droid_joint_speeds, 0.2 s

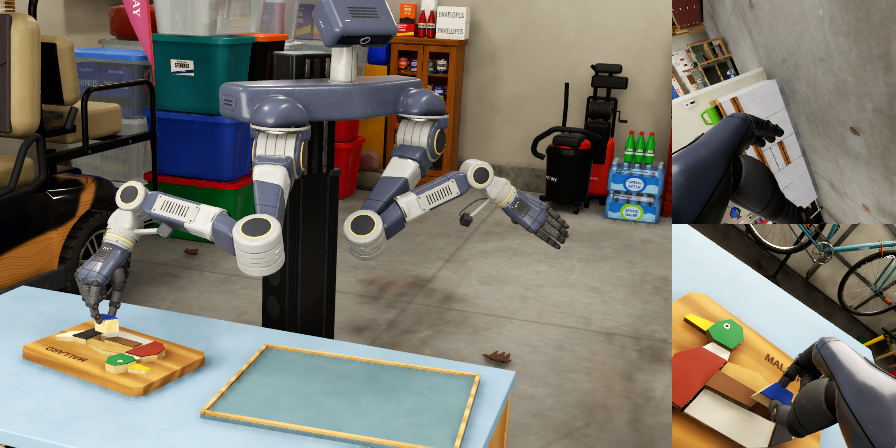R joints 47 65 92 109 -29 -92 -82, 55 -609 84, 0 1 -100, 33 -94 -1, 8, tips 15 31 123, 15 63 125, 7 44 63, -10 42 56, -22 42 51. L joints -70 48 100 139 -48 -60 -92, 307 409 166, -18 84 -50, -96 -4 29, 96, tips 15 12 123, 21 -106 124, 4 -106 125, -13 -107 122, -28 -104 102. Torso joints 507. Base. Camera 1587 -1288 706, -75 61 -25, 63 78 3

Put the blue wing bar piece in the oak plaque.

[0.23, -0.09, 0.05, -0.12, 0.13, -0.08, -0.21, 1.00, 0.000, 0.000, 0.000, 0.000, 0.000, 0.000, 0.000, 0.000, 0.000, 0.000, 0.000, 0.000, 0.000, 0.000, 0.000, -0.02, -0.01, 0.03, -0.01, 0.01, 0.02, 0.01, 0.00, 0.000, 0.000, 0.000, 0.000, 0.000, 0.000, 0.000, 0.000, 0.000, 0.000, 0.000, 0.000, 0.000, 0.000, 0.000, 0.005, 0.000, 0.000, 0.00]
